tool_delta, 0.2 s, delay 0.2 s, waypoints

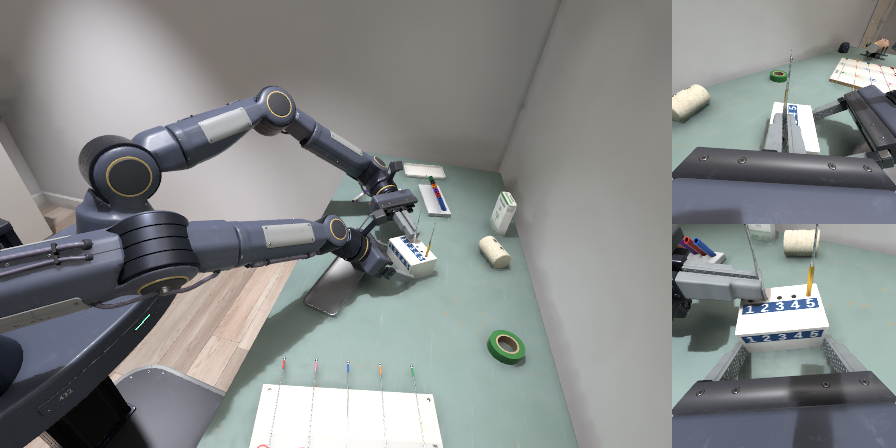R 167 538 588, 76 58 30, 37 0 -93, 100. L 206 483 636, 40 25 -88, -91 -1 -41, 4. Camera 1355, 3 59 81, 100 -5 0

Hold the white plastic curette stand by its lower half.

R500500500500500500491 L494500502500500500496
